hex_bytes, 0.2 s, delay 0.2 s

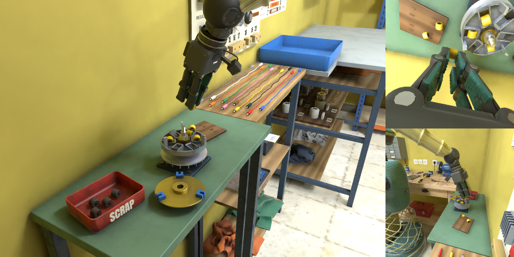R -11 295 747, -32 92 22, -59 -1 -81, 13. Camera 1294, 0 46 89, 100 1 0

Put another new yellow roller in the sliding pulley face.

83D8928A285088E902FFD
